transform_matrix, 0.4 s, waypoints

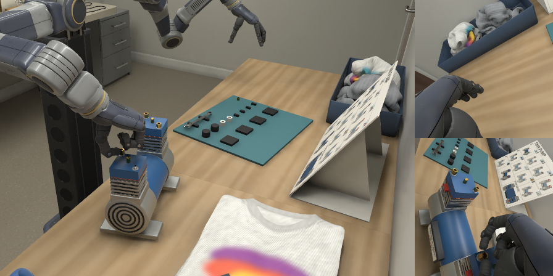R 429 -469 978, 0 0 -100, 50 86 0, 3, tips 12 33 106, 24 60 108, 7 44 71, -10 40 63, -22 39 56. L 374 447 975, 0 0 -100, -97 -26 0, 96, tips 15 12 123, 21 -106 124, 4 -106 125, -13 -107 122, -28 -104 102. Base. Camera 857 -1070 1425, -33 81 -49, 91 40 5
right matrix: -0.864 0.503 -0.004 0.429 0.503 0.864 0.000 -0.469 0.003 -0.002 -1.000 0.978; gripper: 0.003; thumb: 0.012 0.033 0.106; index: 0.024 0.060 0.108; middle: 0.007 0.044 0.071; ring: -0.010 0.040 0.063; little: -0.022 0.039 0.056
left matrix: 0.259 -0.966 0.002 0.374 -0.966 -0.259 0.000 0.447 0.000 -0.002 -1.000 0.975; gripper: 0.096; thumb: 0.015 0.012 0.123; index: 0.021 -0.106 0.124; middle: 0.004 -0.106 0.125; ring: -0.013 -0.107 0.122; little: -0.028 -0.104 0.102
base: 0.000 0.000 0.000

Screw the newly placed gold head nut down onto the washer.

right matrix: -0.864 0.503 -0.003 0.429 0.503 0.864 0.000 -0.469 0.003 -0.001 -1.000 0.978; gripper: 0.000; thumb: 0.013 0.043 0.105; index: 0.023 0.049 0.106; middle: 0.007 0.044 0.070; ring: -0.010 0.040 0.062
left matrix: 0.250 -0.968 0.003 0.374 -0.968 -0.250 0.000 0.447 0.001 -0.003 -1.000 0.975
